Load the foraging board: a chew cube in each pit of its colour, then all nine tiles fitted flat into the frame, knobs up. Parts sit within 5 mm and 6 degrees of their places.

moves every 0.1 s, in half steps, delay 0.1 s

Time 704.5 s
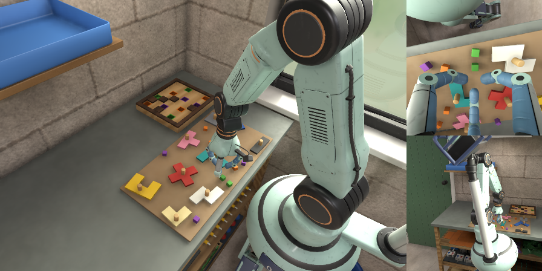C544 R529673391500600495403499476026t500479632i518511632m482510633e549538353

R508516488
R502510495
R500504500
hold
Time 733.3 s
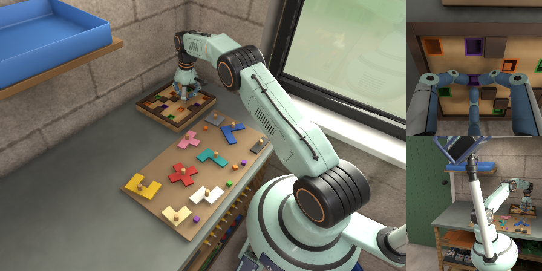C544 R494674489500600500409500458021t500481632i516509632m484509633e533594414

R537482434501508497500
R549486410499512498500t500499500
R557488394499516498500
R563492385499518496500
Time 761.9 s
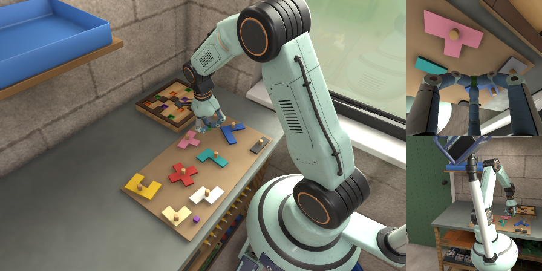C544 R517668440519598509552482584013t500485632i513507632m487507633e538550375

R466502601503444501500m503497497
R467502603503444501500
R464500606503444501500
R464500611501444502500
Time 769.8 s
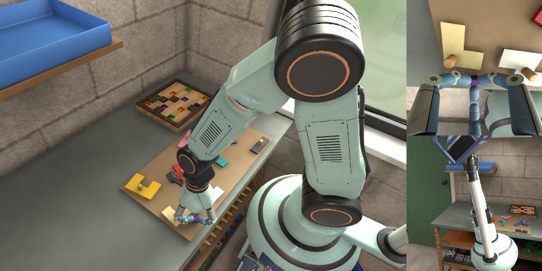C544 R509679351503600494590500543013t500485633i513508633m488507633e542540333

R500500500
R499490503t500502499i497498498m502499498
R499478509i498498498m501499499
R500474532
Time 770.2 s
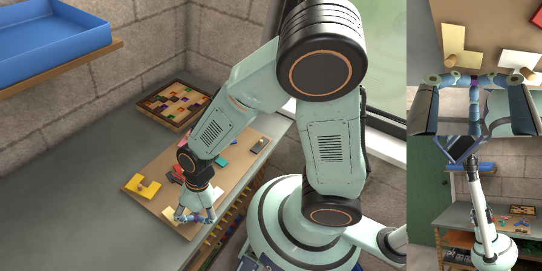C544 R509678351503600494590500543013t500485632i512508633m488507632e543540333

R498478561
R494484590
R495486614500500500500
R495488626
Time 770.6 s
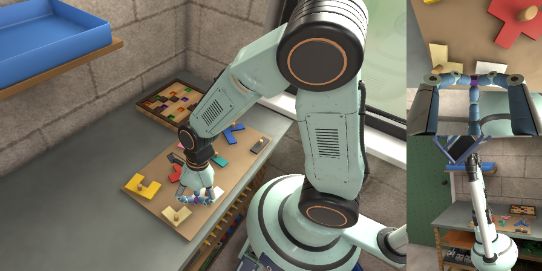C544 R508673367502600494590500543013t500485632i512507632m488507632e545539337

R495488631i498497498m502498498
R494490633
R495492635
R495494635i497498498
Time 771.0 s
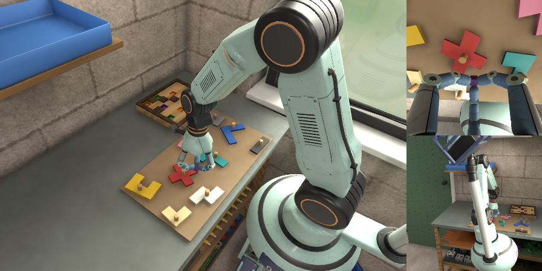C544 R508670395502600493590501543013t500485633i513507632m488507632e541542352

R494494633
R494494633
R496496633
R496498633502502499500
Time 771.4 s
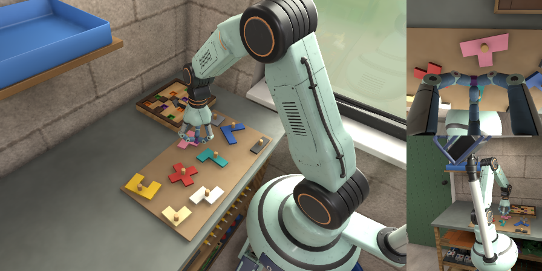C544 R507669428503600494591500543013t500485633i512507632m488507632e538550375

R494498633
R494500633
R495502631
R495504624
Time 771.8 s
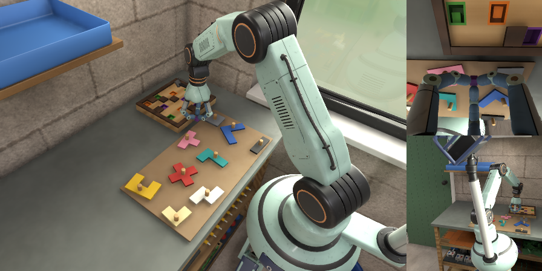C544 R507668454503600494591500542013t500485633i512507632m488507632e537559389

R493504610
R493506593
R496510572
R498516544
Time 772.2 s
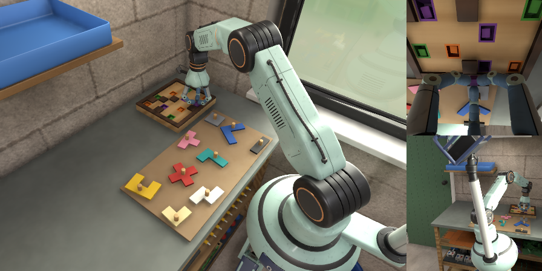C544 R506669476503600494591499542013t500485633i512507632m488507632e538574405

R500520522
R498514507
R499506503
R500502500
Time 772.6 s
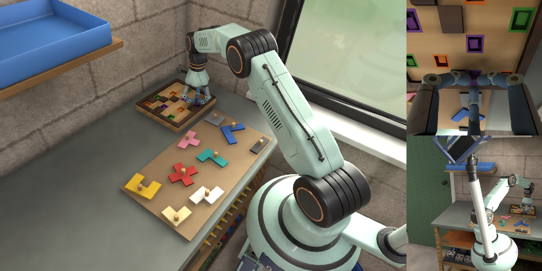C544 R506672481503600494591499542013t500485633i512507632m488507632e538581410

R500502500
R500502500
hold
Rt500503498i498498498m502498499
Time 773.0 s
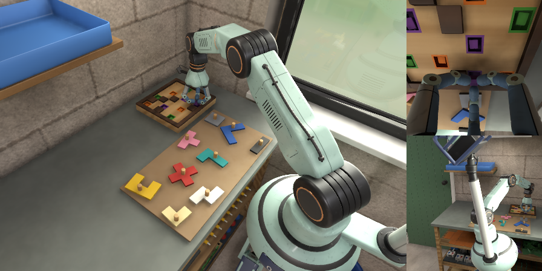C544 R506673481503600494591499542013t500485633i512507632m488507632e538581410

hold
hold
R500504500i499498499m501499499
R501508502501500502500
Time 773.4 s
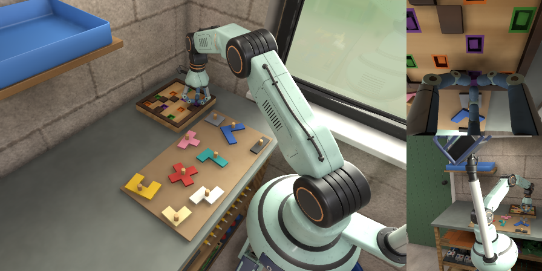C544 R506673481503600495591499542013t500485632i513507632m488506632e538581410

R501510502
R500510500t500502499i498499499
hold
hold
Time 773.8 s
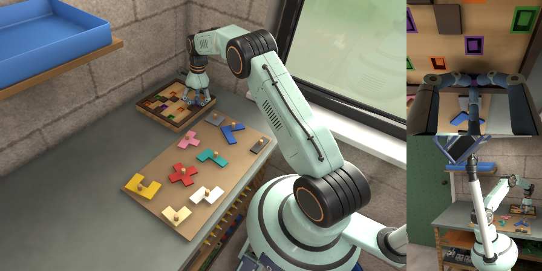C544 R506675481502600495591500542013t500485632i513506632m487507632e537582410

hold
Rt500501499i499500499m501499499
Rt500499500i500499500m501500500
Rt500498500i502501500m498501500
Rt500497500i503502500m497502500
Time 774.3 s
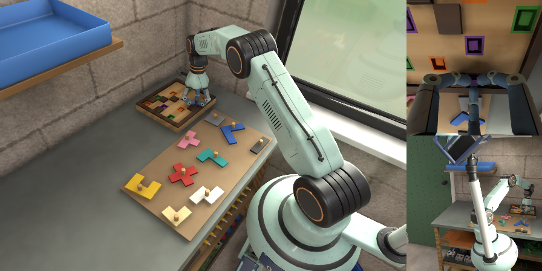C544 R506675481502600495591500542014t500485632i513506632m487507632e537582410

hold
Rt500498500i502502500
R500496500m499501500
R500486500
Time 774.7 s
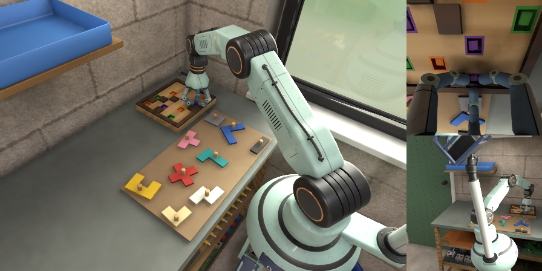C544 R506675481502600495591500542020t500482632i516508632m484508632e537582410

R500476500t500499501i500501500
R500474500
R501480502
hold
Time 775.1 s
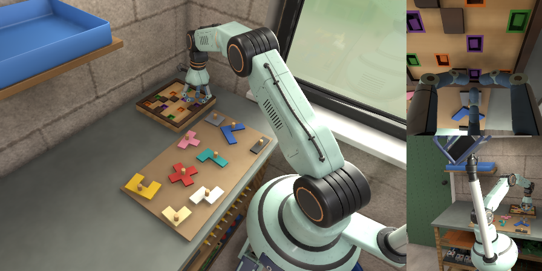C544 R506670481502600495591500542021t500481633i516509632m484509632e538580409

hold
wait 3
Rt500493506i506504506m494504506
Rt500477513i523513515m477514515
Rt500457515i540523516m461523516
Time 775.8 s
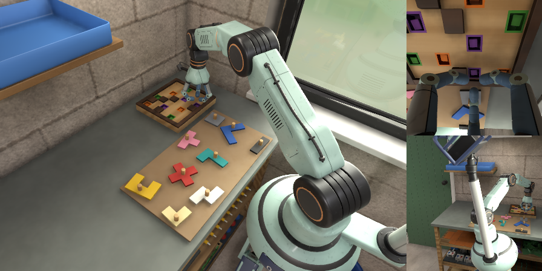C544 R506670481502600495591500542024t500480634i517510633m483509633e538580409

Rt500450509i547527508m453527508
Rt500463502i533519501m467519501
Rt500476498i520511497m480512497
Rt500489498
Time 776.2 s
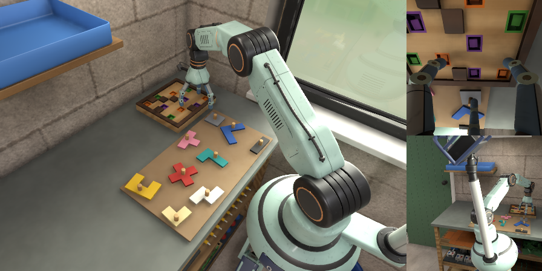C544 R506670481502600495591500542129t500429649i563537649m437536649e538580409

hold
R499498498t500505499i496498499m504498499
R498490494498504501500t500508501i496498501m504498501
R495484491496508501500t500505501i494497502m506496502
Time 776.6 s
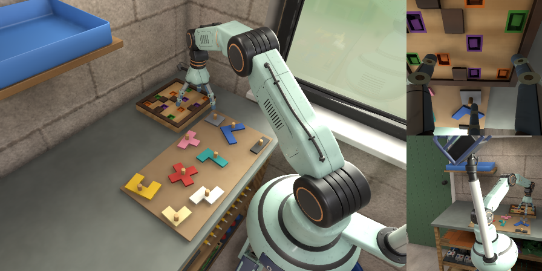C544 R506670481502600495591500542142t500419647i570540647m430541647e538580409

R492484486493514505500t500503499i497498499m503498499
R490488480488520507500i498499499m502499499
R489490476484528508500m501500499
R486492475482534509500t500503499i498499499m502498499
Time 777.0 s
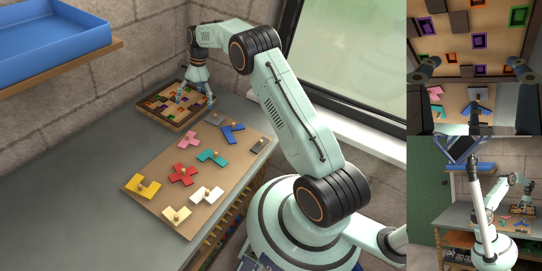C544 R505666478498599489595505532132t500426647i564537647m436537647e539578409

R486492475480532510500t500503500i497498500m503498500
R489494476481528507500t500501501
R490496480485524506500t500504501i494497501m506497501
R491498482489518504500t500500501i498499500m502499500
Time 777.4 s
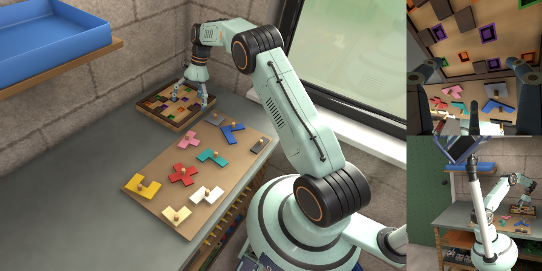C544 R501665472488597478599514507127t500429647i562535647m439535647e540578409

R492508486492512501500t500504501i494497501m506497501
R494520490494506500500t500500499i499500500m501500500
R498522494t500500499i502501499m498501499
R499518496m496502499
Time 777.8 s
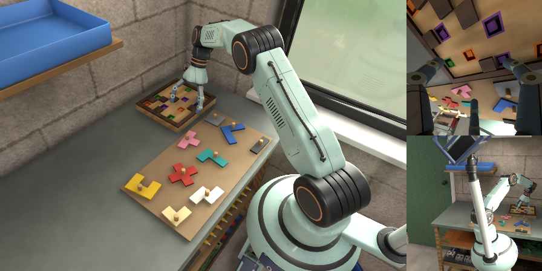C544 R499666469484595473599516497118t500431648i557533648m443533648e540579410

R499510498
R497506499501502502500
R495502498501506502500
R492500497500510500500
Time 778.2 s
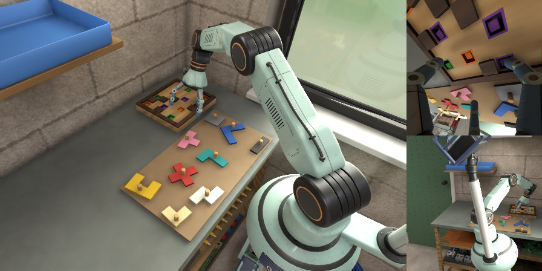C544 R499669468483595473599516496123t500430647i560535646m440535647e540580410

R490502495500512500500
R492502495500510500500
R494500496
R497500499i498499501
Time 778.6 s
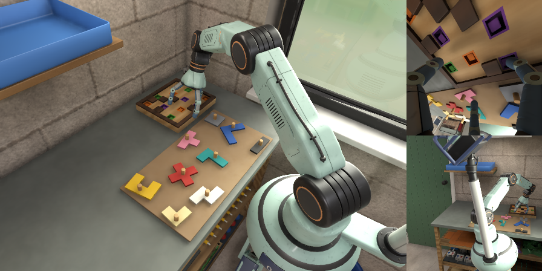C544 R497669467481595474598516489125t500430647i562536646m440535647e540578409

R501500502
R504496505i497498502
R503488503i497498502
R505482507i498499501
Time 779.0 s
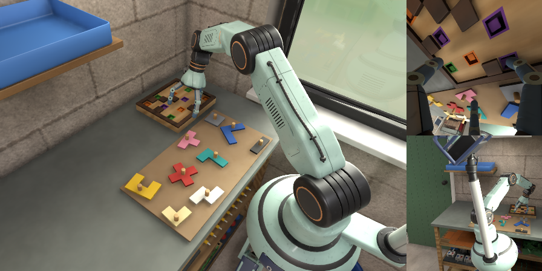C544 R497669468481595474598516488125t500430646i562536646m440535647e540578409

R521484531i500499500
R536492553i501500499
R529498540
R510498513
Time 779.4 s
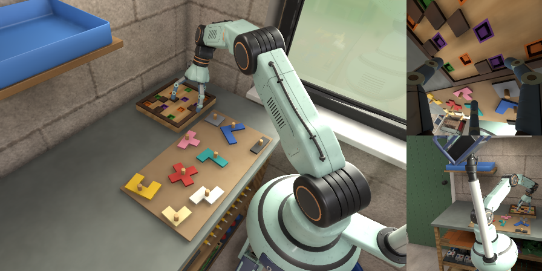C544 R502666474481595474598516488124t500430646i560534647m440535647e543581412

hold
hold
hold
hold
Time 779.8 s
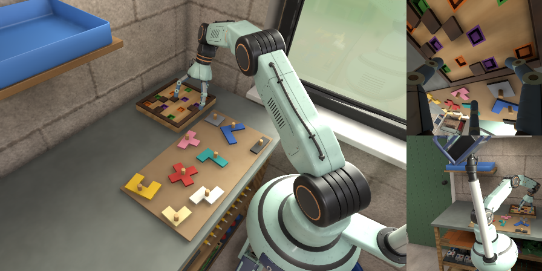C544 R503665475481595474598517488124t500430646i561535647m440535647e544582414

R487494494502498499500t500505500i495498500m504498500
R470490488504498499500
R443494479507494495500i495498500m504498500
R417500470512490493500t500503500i495497500m504497500
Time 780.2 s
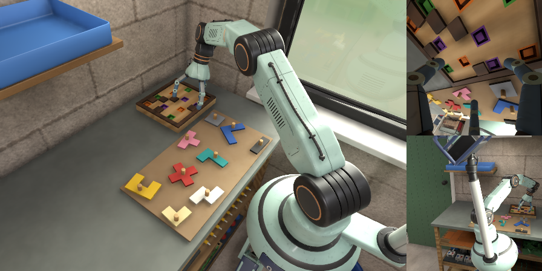C544 R500664474482595475598516490118t500433646i558533646m442534647e542581412

R399508462516486492500i495497500m504497500
R394510460517484489500t500502500m504497500
R407514465513486490500t500503500
R427516473510490494500t500503500
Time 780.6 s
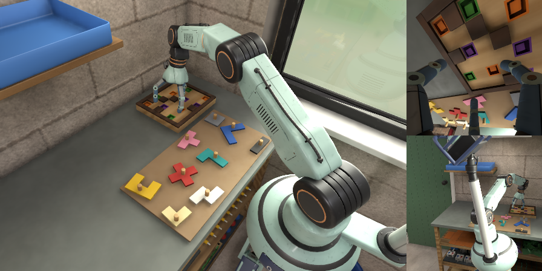C544 R480665467490598484600510501108t500436646i552531646m446531647e529584405

R455522483t500501500i497498500m503499500
R475526490t500503500i494496500m507496500
R490524495t500501500i498499500m503499500
R495516498i502501500m498501500
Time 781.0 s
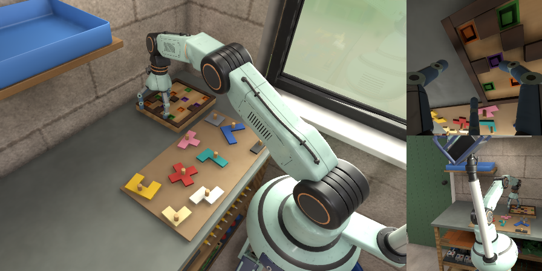C544 R468670463494599488600506506102t500439646i550529646m450529647e522589403

R499510498i504502500
R499506498500502500500
R493504498500510500500
R485504499500520500500
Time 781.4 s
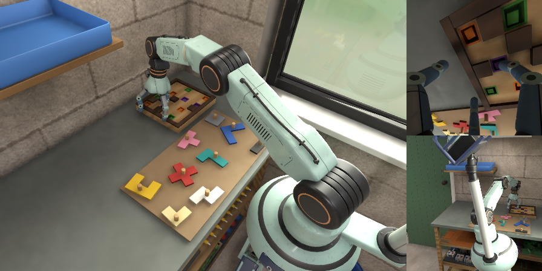C544 R468672463494599489600507505104t500439646i551529646m448530647e522590403

R485504499500520500500
R487504499498516501500i501500501
hold
R498502501
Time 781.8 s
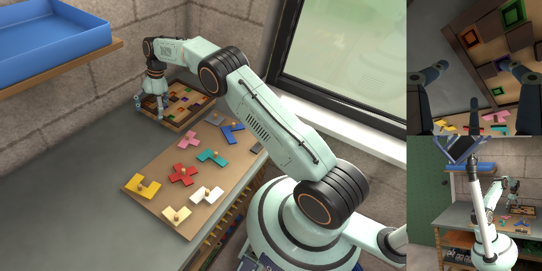C544 R465672463493599490599507492105t500439646i553531646m448530647e521591402

R501502504i499499501
R504500505
R504492505
R505482507i500499500
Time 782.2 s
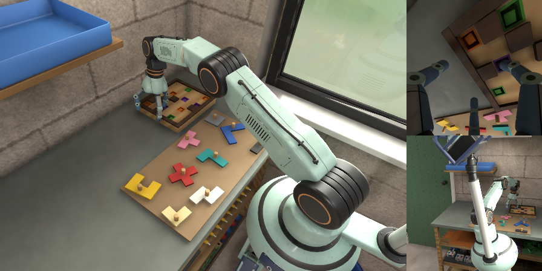C544 R465672463493599490599507491104t500440646i552530647m448530647e521591403

R519484527
R533492547
R525496537
hold
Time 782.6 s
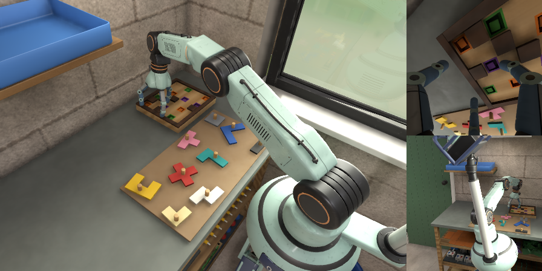C544 R469669469492599489599507491104t500440646i552530647m448530647e524593406

hold
hold
hold
R497492503503496501500t500503500i498499499m503499500
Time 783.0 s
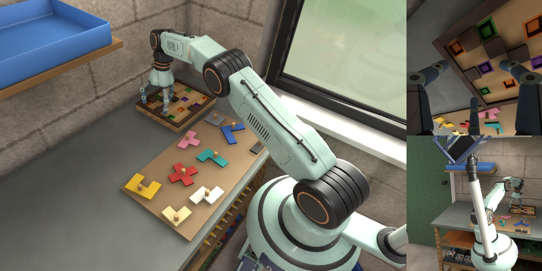C544 R470669470492599489599507491104t500440646i552530647m448530647e524595407

R493484503503488503500t500504500i496498500m505497500
R489486504504480505500t500503500i498499500m502499500
R488494507506472504500t500503500i496498500m504497500
R486498508507462506500t500498500i499500500m499500500
